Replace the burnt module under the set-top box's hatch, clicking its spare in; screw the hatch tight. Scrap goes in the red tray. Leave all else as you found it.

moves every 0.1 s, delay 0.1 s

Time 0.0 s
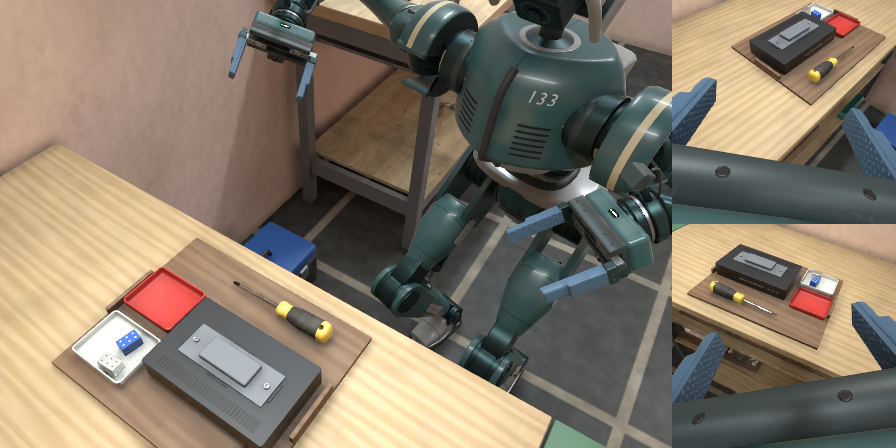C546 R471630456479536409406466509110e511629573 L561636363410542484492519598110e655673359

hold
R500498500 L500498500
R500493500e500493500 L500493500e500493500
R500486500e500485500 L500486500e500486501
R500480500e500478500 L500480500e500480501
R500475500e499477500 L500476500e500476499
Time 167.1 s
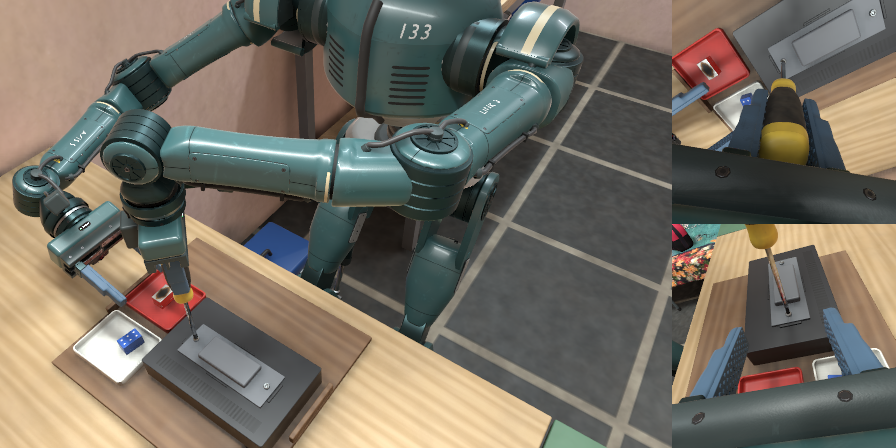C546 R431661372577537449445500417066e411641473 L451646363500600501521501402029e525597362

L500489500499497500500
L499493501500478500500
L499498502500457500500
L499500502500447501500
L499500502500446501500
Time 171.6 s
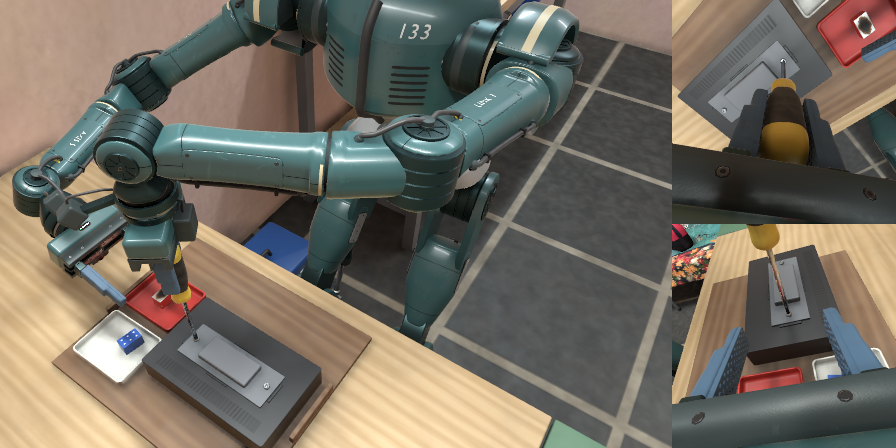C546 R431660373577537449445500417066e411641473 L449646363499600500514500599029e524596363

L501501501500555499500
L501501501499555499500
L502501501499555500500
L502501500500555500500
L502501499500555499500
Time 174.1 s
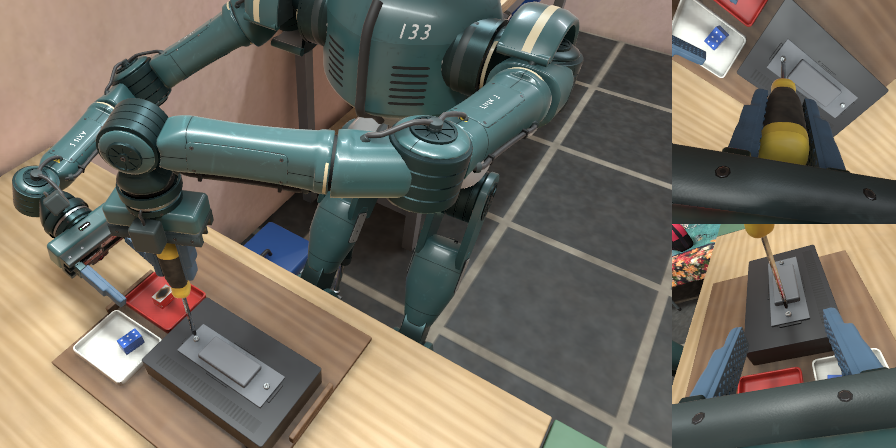C546 R431660372577537449445500417066e411640473 L450643363500600500600500505029e524595363

L498500499500445500500
L498500499500445500500
L499500499500445501500
L499500499500445501500
L500499498501445501500
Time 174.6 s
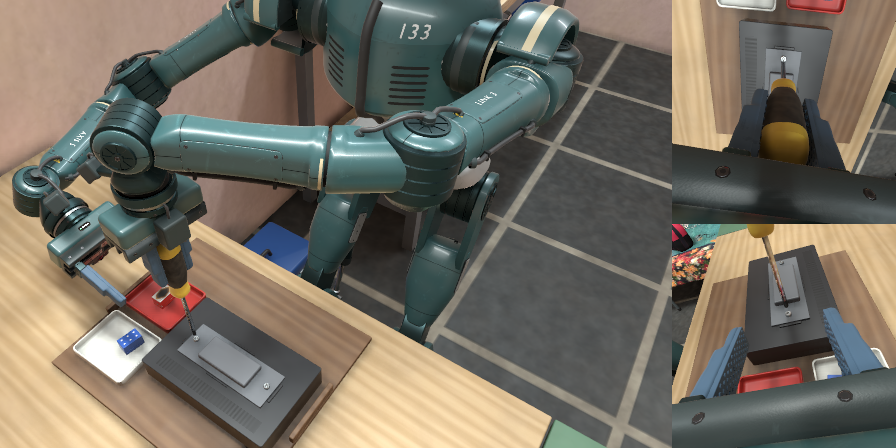C546 R431660372577537449445500417066e411641473 L449643363500600500550500587029e524594363

L500500498501445500500
L500500498500445500500
L500500499500445500500
L500499498500445500500
L501499498500445500500
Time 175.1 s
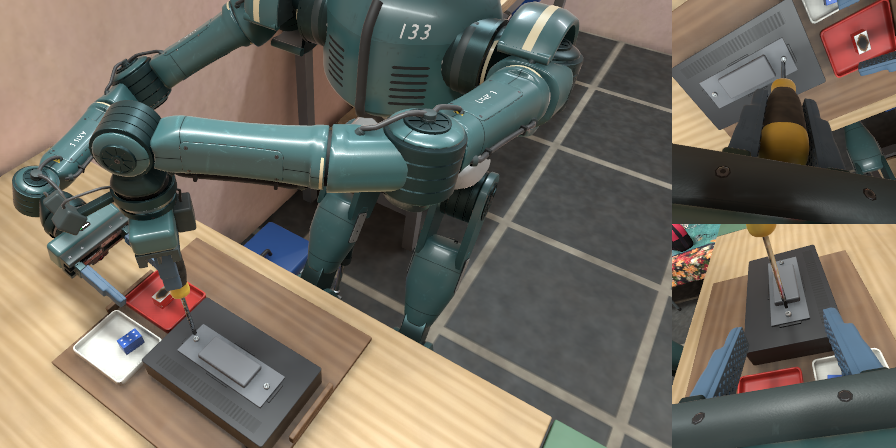C546 R431660372577537449445500417066e411641473 L449643362500600500454500589029e524593363

L502500499500446500500
L502500499500445501500
L502499499501445501500
L502499500501445500500
L501500500501448500500
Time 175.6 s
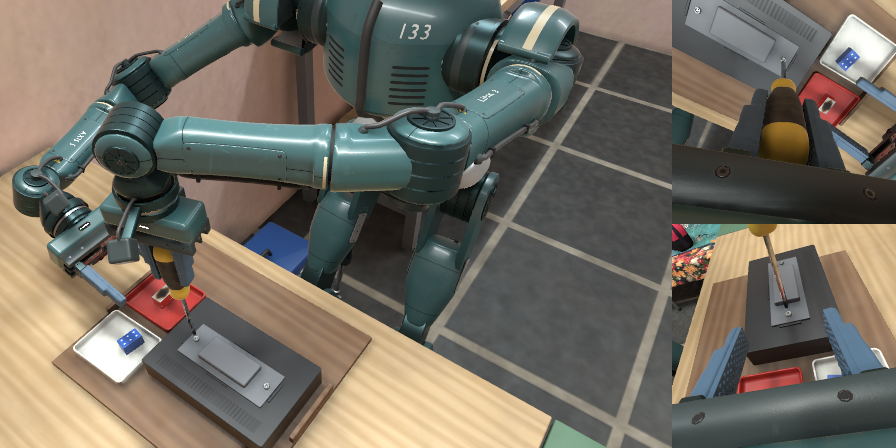C546 R431660372577537449445500417066e411641473 L450643361500600500401499510029e525592363

L500500500500467500500
hold
L500500501500498500500
hold
hold
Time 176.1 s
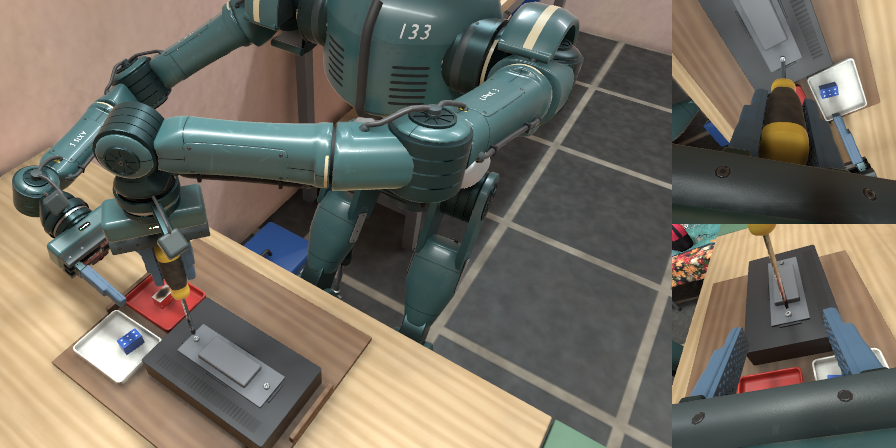C546 R431660372577537449445500417066e411641473 L450643362500600500404500471029e525592363

L501503499
L501507499
L501509500
L500507500500504500500
L499504500500522500500
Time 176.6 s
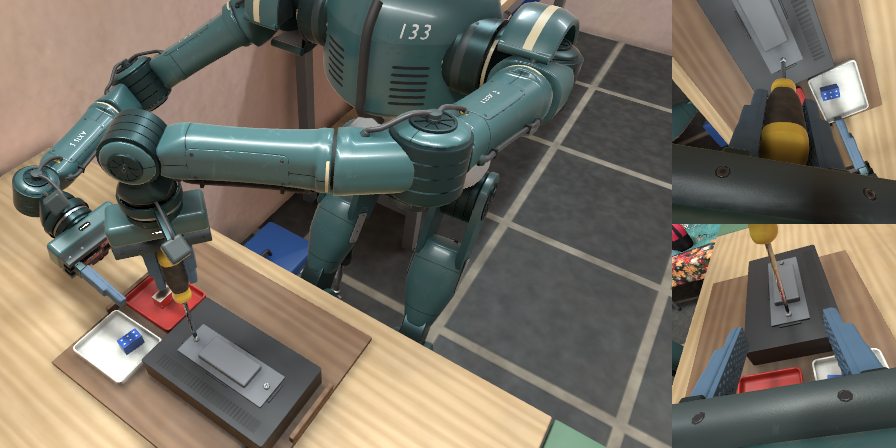C546 R431660372577537449445500417066e411641473 L450646362500600500404500471029e525593362

L499501500500542500500
L498501500499553499500
L498501501499555499500
L499501501500555500500
L500501501500554500500
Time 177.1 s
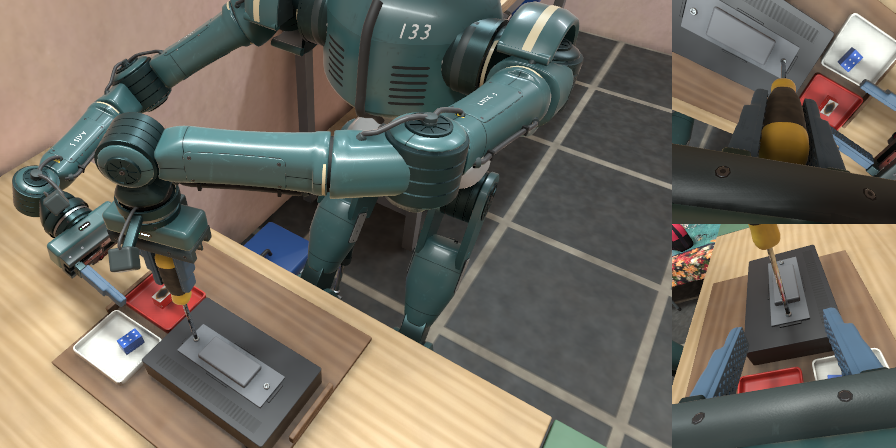C546 R431660373577537449445500417066e411641473 L449646362500600500413500549029e524594363

L500501501500555499500
L499501502499555499500
L500501502499555499500
L501501501500555499500
L501501501500555499500
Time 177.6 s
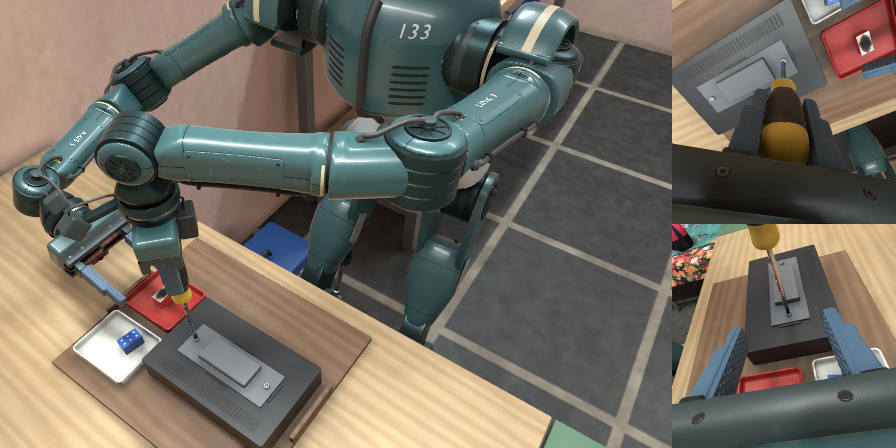C546 R431660373577537449445500417066e411641473 L449646363499600500494500600029e524595363

L501501501500555499500
L502501501499555499500
L502501501499555499500
L502501500499554499500
L502501500499554499500
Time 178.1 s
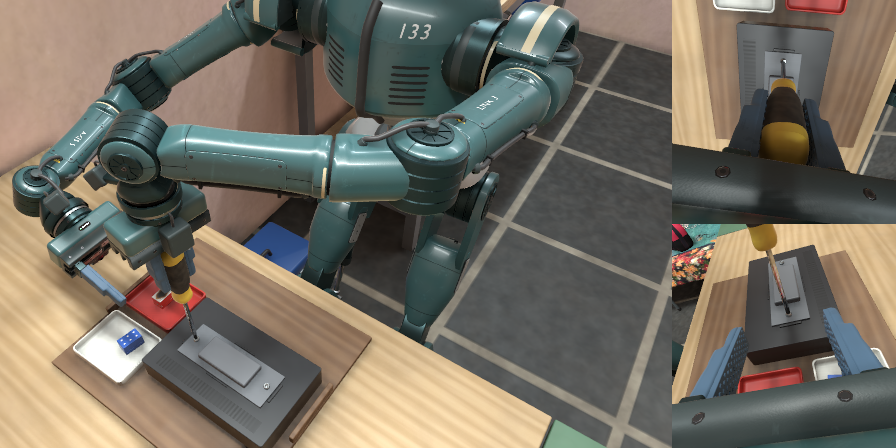C546 R431660373577537449445500417066e411641473 L449646363499600500581500559029e525596362

L502501500499555499500
L502501499499555499500
L502501499499555499500
L502501499499555499500
L502501498499555499500
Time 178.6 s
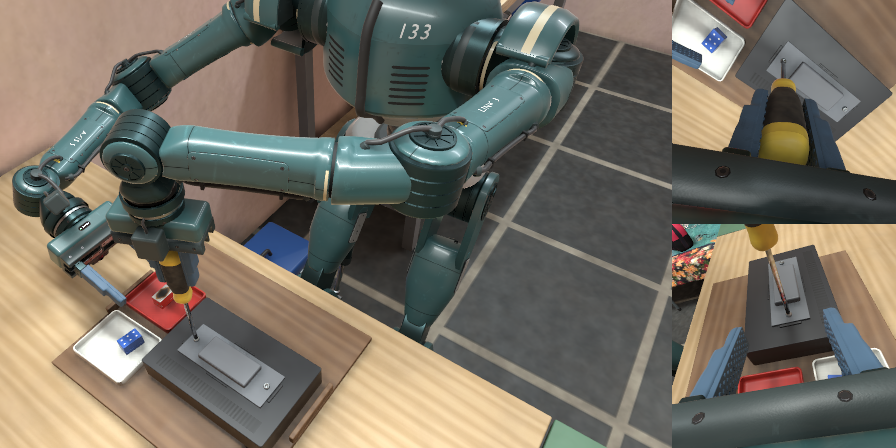C546 R431660373577537449445500417066e411641473 L450646363500600501594501465029e525597362

L502501498499556499500
L501501498499555500500
L501501498499551500500
L500499498499533499500
L500496499
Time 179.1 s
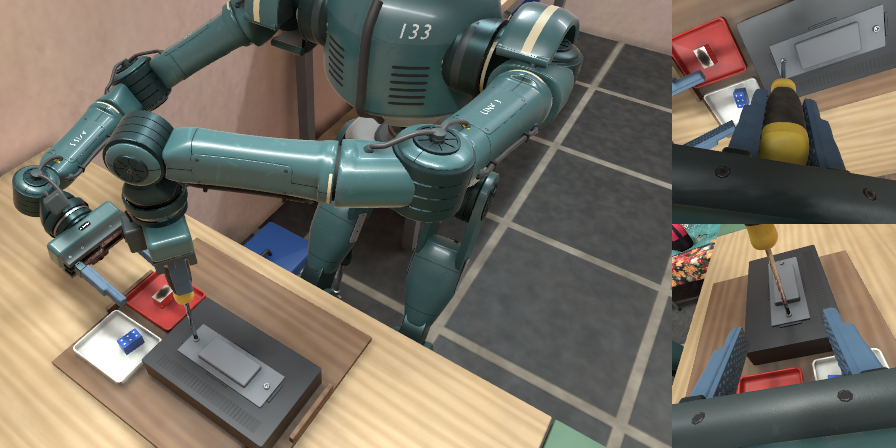C546 R431660372577537449445500417066e411641473 L451646363499600501526501403029e526597361

L500492500499502500500
L500490500499497500500
L500493501500478500500
L499497502501457500500
L499499502501447501500
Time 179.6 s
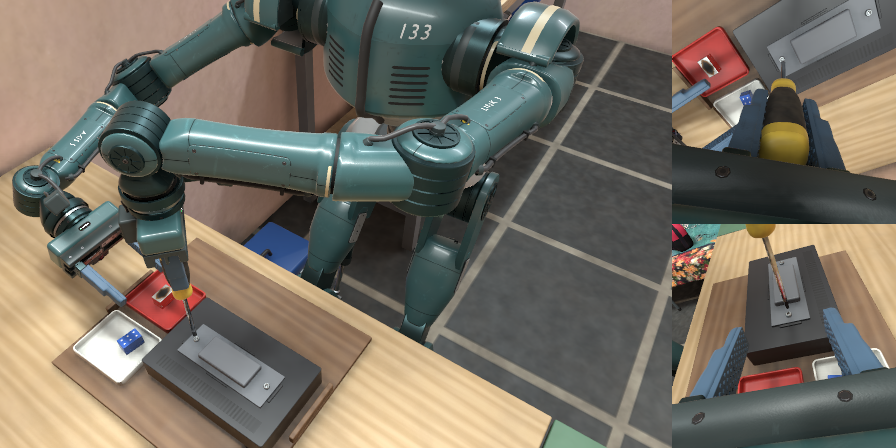C546 R431660372577537449445500417066e411641473 L451643363500600500541500409029e525595362

L499500501500446501500
L499500501500445500500
L498499501501445500500
L498499501501445500500
L498500500500445501500
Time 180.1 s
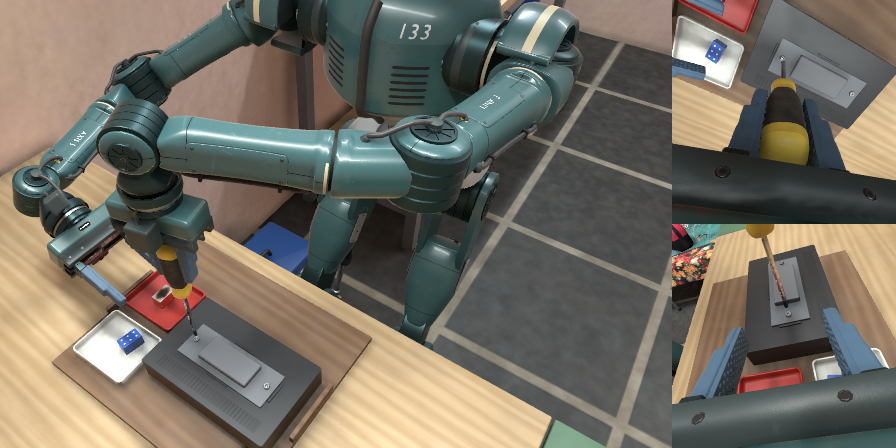C546 R431660372577537449445500417066e411640473 L450643363500600500599500485029e525595362

L498500500500445501500
L498500500500445500500
L498500499500446500500
L499500499500445500500
L500499498500445501500
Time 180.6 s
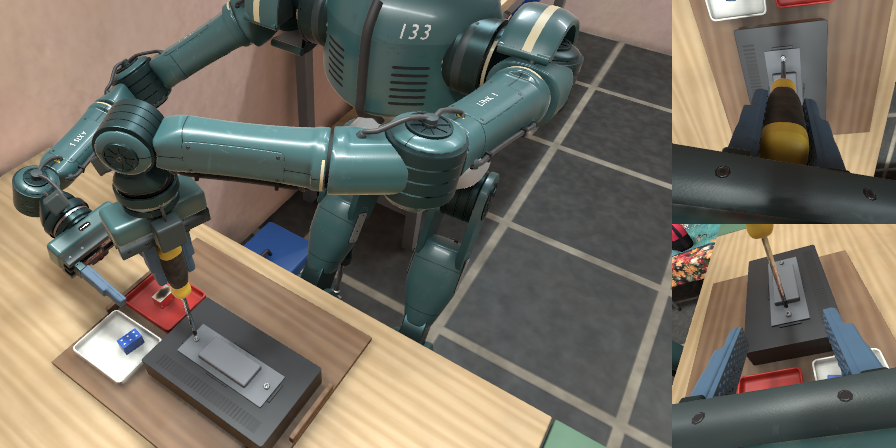C546 R431660372577537449445500417066e411641473 L449643363500600500567500575029e524594363

L499499498501445501500
L499500498501445500500
L500500499500445500500
L501500499500445500500
L501499498500445501500
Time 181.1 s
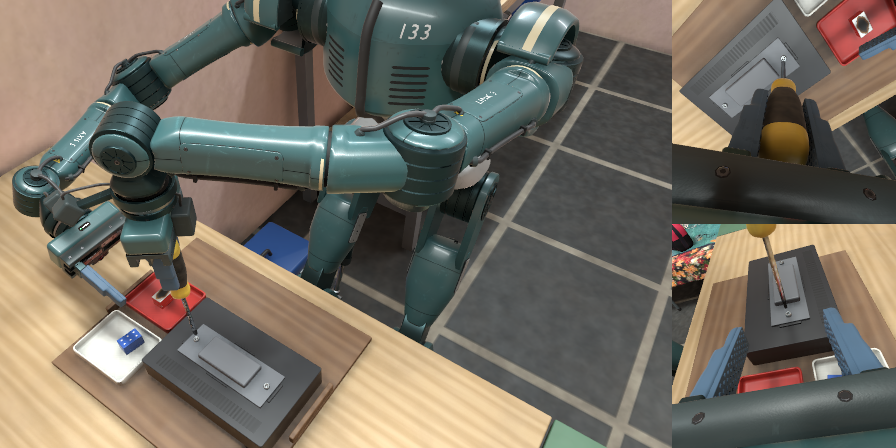C546 R431661372577537449445500417066e411641473 L449643362500600500473500596029e524593363

L501500498500445500500e502495500
L501500499500445500500
L501499499501445500500
L502500499501445500500
L502500499500445500500
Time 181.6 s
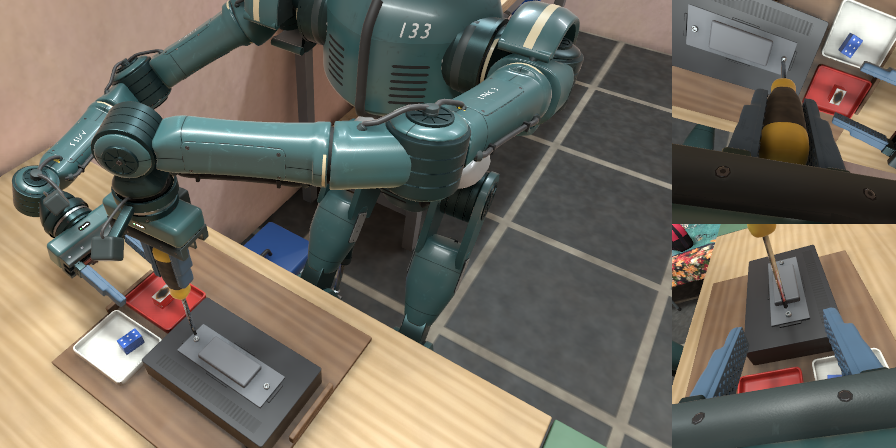C546 R431661372577537449445500417066e411640473 L450643361500600500404500529029e525592363

L501500501500449500500
L501499501500468500500
L501500500500488500500
L500500499500498500500
L500500500
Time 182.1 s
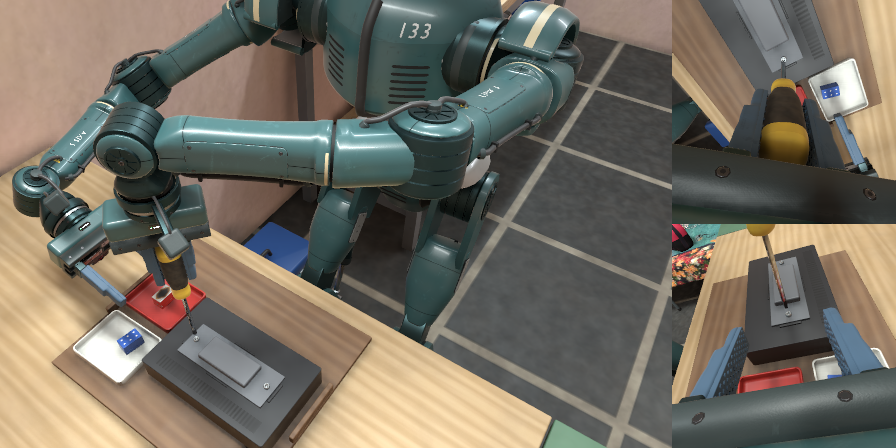C546 R431660372577537449445500417066e411640473 L450643362500600500404500471029e525591363

hold
hold
L500503500
L500507500
L500508500
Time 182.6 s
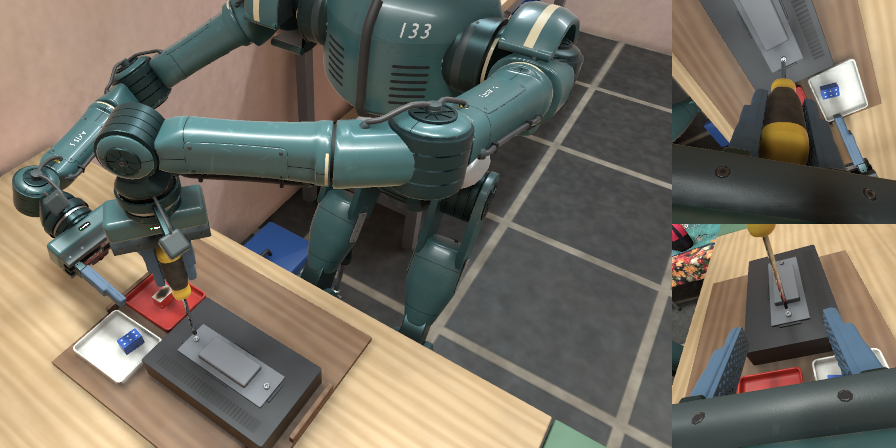C546 R431660372577537449445500417066e411640473 L450644362500600500404500471029e525592363

L500507500500503500500
L499504500500522500500
L499502500500542500500
L498501500500553500500
L498501501500555499500
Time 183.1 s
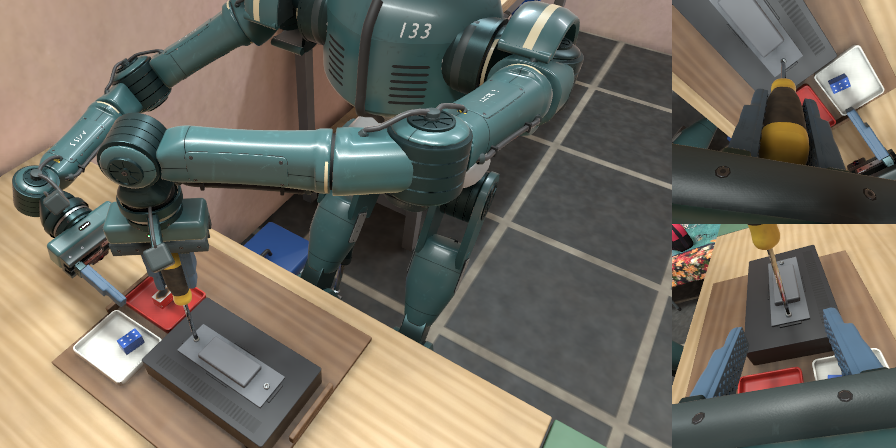C546 R431660372577537449445500417066e411640473 L450646361500600500401500511029e525593362

L498501501500555499500
L499501501500555500500
L500501501500554500500
L500501502500554500500
L500501502499555499500
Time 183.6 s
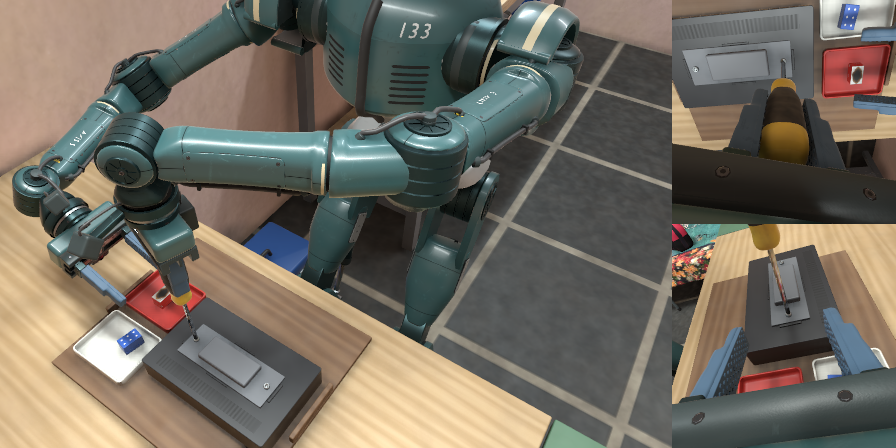C546 R431660372577537449445500417066e411640473 L449646362499600500455500589029e524594363

L500501502499555499500
L501501501500555499500
L501501501500555499500
L502501501500555499500
L502501501499555499500
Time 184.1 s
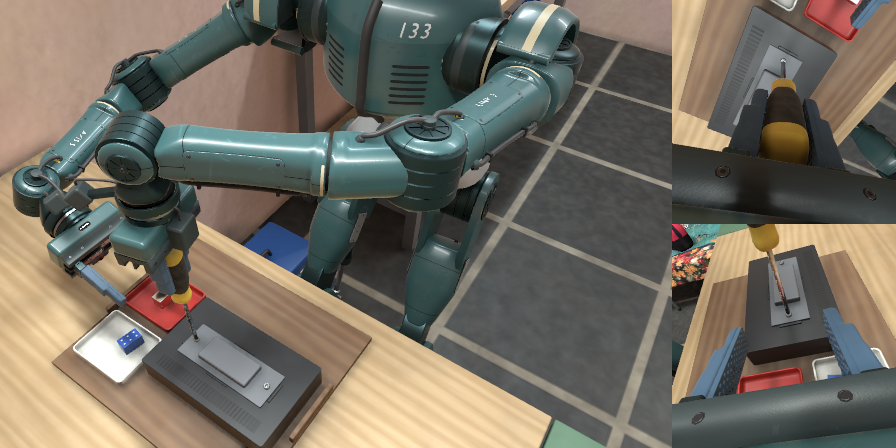C546 R431660372577537449445500417066e411640473 L449646363500600500551500586029e524595363

L502501500499555499500
L502501500499555499500
L502501499499555499500
L502501499499555499500
L502501499499554499500
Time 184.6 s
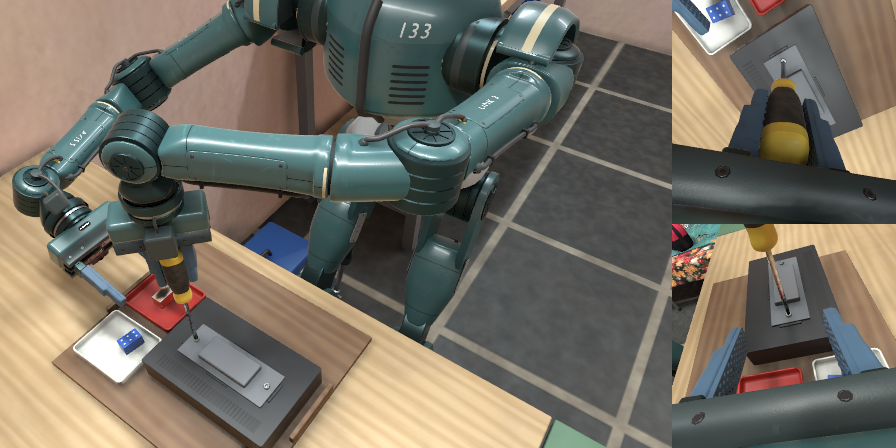C546 R431660373577537449445500417066e411640473 L450646364500600500600500503029e525596362

L502501499499555499500
L502501498499555499500
L502501498499555500500
L501501498499555500500
L500501498499551499500
